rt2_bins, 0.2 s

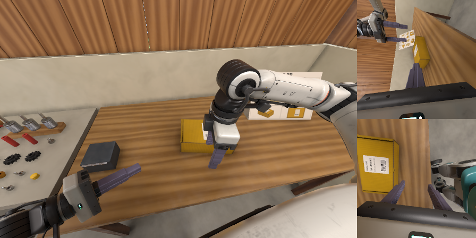R 320 -205 192, 0 0 -100, -91 41 0, 80. L 363 46 161, 33 -92 -22, -28 13 -95, 0. Base. Head -19 43. Camera 149 -27 551, 69 -24 -68, -33 -94 0

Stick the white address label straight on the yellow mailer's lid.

0 128 128 128 128 128 128 96 123 161 140 127 128 127 175 128 128 128 128 128
